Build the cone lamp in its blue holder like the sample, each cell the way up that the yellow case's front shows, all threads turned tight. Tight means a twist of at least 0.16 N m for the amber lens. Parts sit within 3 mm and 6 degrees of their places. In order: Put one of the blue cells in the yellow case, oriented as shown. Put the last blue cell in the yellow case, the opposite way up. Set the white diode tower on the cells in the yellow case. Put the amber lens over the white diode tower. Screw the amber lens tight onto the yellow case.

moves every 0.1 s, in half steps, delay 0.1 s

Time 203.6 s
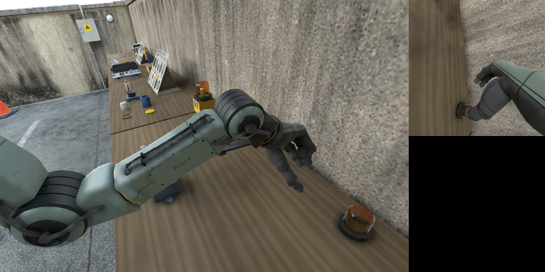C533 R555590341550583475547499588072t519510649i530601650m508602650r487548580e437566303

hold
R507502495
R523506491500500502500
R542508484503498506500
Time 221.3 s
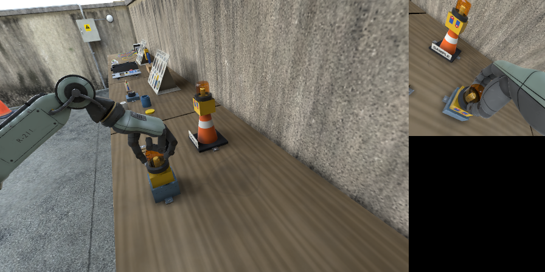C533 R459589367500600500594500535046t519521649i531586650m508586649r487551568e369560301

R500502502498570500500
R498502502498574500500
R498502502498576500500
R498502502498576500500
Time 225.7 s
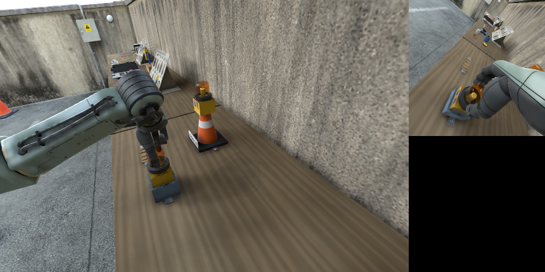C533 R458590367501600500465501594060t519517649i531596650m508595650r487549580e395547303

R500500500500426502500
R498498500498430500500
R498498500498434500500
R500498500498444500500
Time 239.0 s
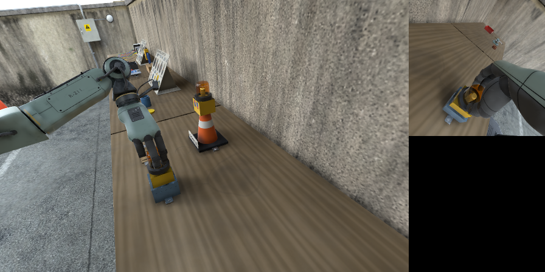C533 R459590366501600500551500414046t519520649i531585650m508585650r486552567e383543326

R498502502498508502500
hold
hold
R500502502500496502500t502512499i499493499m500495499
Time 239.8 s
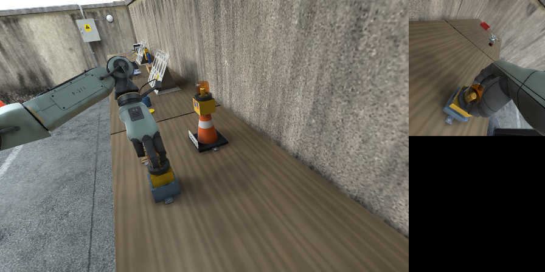C533 R458590366501600500545500411049t520519649i531588651m508587650r486552567e384541327

R500500502500488502500t500499500i500500499
R500500502500476500500t500496500i500502500m500503500
R500500502500462500500t500495500i500508500m500509500r500498504
R500500500500444500500t500497500i499510500m500509500r500499506
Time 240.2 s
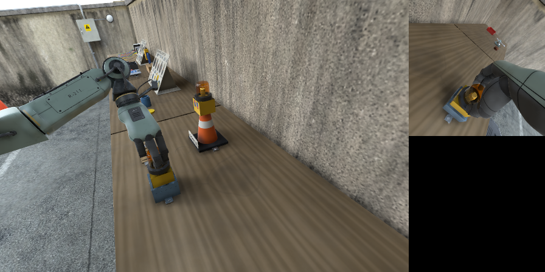C533 R459590367500600500557500418054t520517649i531590650m508590650r486552567e382544326

R500500500500432500500t500501500i499505500m500506500r500499506
R500500498500426500500m500501500r501499507
R500500498500424498500i500498500m500499500r501499506
R500502500502426498500r500498505
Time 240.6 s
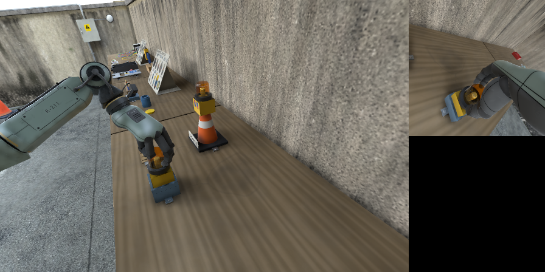C533 R459590367499600499591501459061t520516649i531596650m508597650r486550576e375553316

R500502500502426500500m500499500r500499503
R500500500500428500500
R500500500502432500500
R500500500502434500500
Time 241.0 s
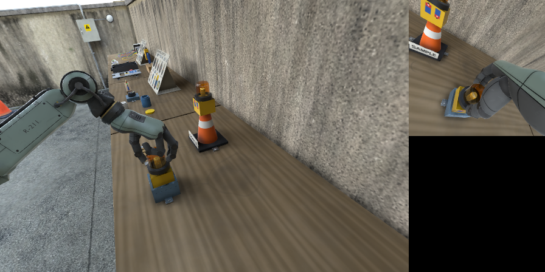C533 R458590367500600499599500514060t520516649i531595650m508596650r487548580e369559304

R500500500502434500500
R500502500500434502500
R500502500500436502500
R500500500502436502500
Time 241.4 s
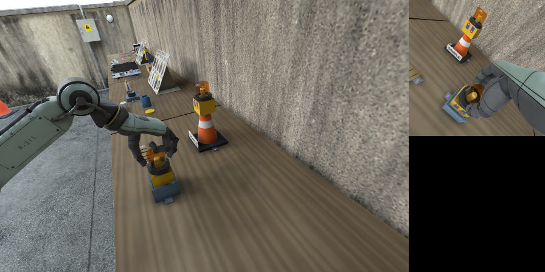C533 R458590367500600499579500561060t520516649i531595650m508596650r487548580e370560299

R500502500502434502500
R500500500500432502500
R500500500500430502500
R502500500500426502500
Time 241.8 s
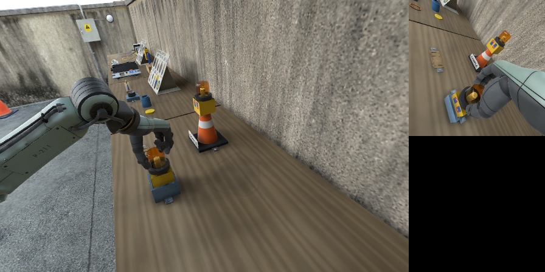C533 R458590367501600500538500592060t520516649i531595650m508595650r487548580e377558298

R500500500500424502500
R500500500500426502500
R500500498500426502500
R500498498498424502500
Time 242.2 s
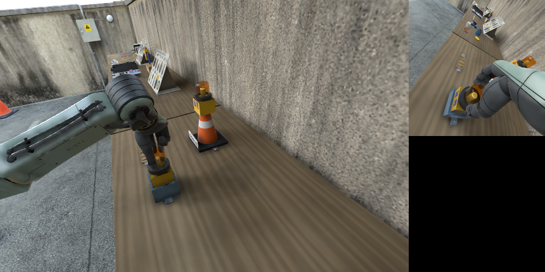C533 R458591367501600500482500598060t520516649i531595650m508595650r487548580e391550301

R500498500498424502500
R500498500500426502500
R498498500500430500500
R498498500498434500500
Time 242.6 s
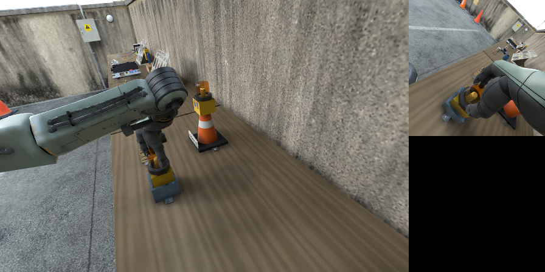C533 R458591367500600501431500572060t520516649i531595650m508595650r487548580e405537309

R500498500498442500500
R500498500500454500500
R500500500500470500500
R500500498500484500500
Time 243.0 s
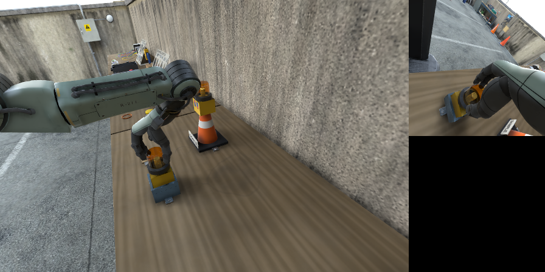C533 R458591367500600501408500538060t520516649i531595650m508595650r487548580e414522318

R500498500500492500500
hold
hold
hold
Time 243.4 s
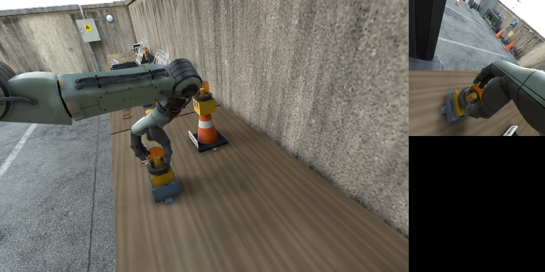C533 R458590367500600501406499533060t520516649i531595650m508595650r487548580e416518320

R500500500500504498500t500502500i500497500m500497500
R500500498t500505500i500495500m500495500
R498500498500504500500i500495500m500495500
Rt500505500i500494500m500495500
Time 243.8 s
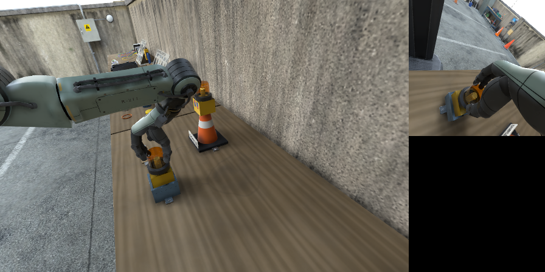C533 R458590367501600500406500535054t520519649i531592650m508592650r487548580e415520319

Rt500499500i500494500m500495500
R500500500500502500500i500494500m500495500
R500500500500504500500i500499500m500495500
R500500500500508500500t500508499i500497499m500499499r500500499
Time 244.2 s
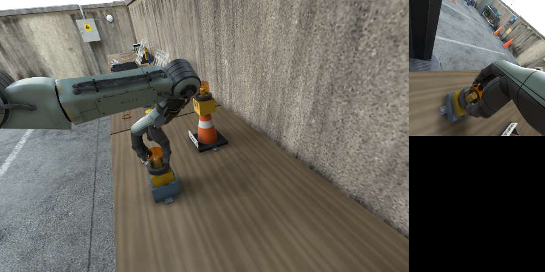C533 R458590367500600500407500537050t520517649i531586651m508587650r487548580e414521319

R502500500500518500500t501515498i499495499m500497499r500500497
R502500500500532500500t501520497i499493498m500495498r500500496
R500500500500548500500t502517498
R498500500500560500500t502517497i499490498m500492497r500500497
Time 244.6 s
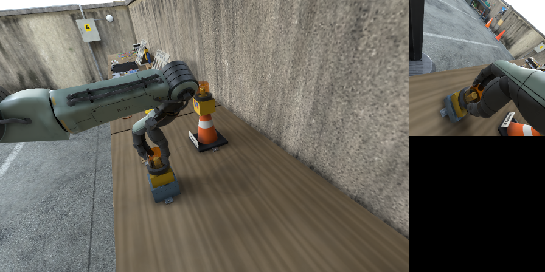C533 R458590367500600500416500554047t519521649i531587650m508587650r487549576e412526315

R498500500502568500500m500492498r500500497
R500500500502574500500r500500497
R500500500500574500500r500501497
R500500500500576500500r500501497
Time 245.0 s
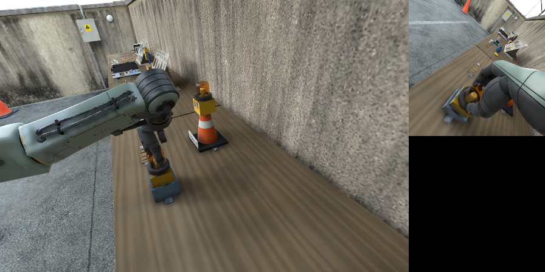C533 R458591367500600500456500590047t519520649i531586650m508586650r487549573e401541306

R500500500500576500500
R500500500500576500500r500501497
R500502500500574500500
R498500500500572498500
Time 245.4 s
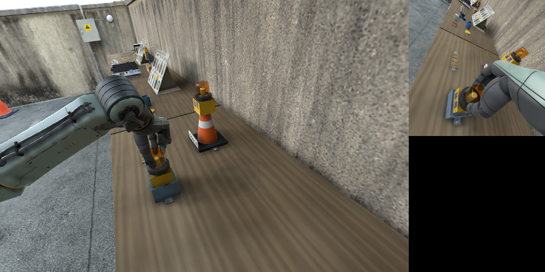C533 R458591367499600500513500599046t519520649i531586650m508587650r487550569e387553300

R498500500500570498500t503517498r500502498
R500502500500570498500
R500502500498568500500
R500502500498566500500
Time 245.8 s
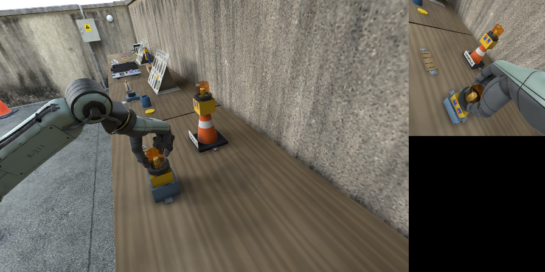C533 R458591367500600500563500578046t519520649i531586650m508587650r487552567e375559297

R500502500498566498500
R498502500498566498500
R498502500498566500500
R498502500498566500500
